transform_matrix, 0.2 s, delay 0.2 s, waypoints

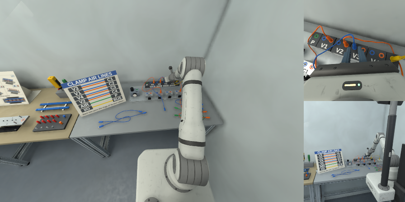R 829 -24 108, 65 30 -70, 42 -91 1, 21. Base. Camera 2 147 755, 65 -3 -76, -4 -100 0
matrix: 0.633 0.425 0.647 0.829 0.304 -0.905 0.297 -0.024 0.712 0.008 -0.702 0.108; gripper: 0.021
base: 0.000 0.000 0.000

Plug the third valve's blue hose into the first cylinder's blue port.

matrix: 0.763 0.377 0.525 0.789 0.312 -0.926 0.211 -0.032 0.566 0.003 -0.825 0.148; gripper: 0.029
base: 0.000 0.000 -0.001
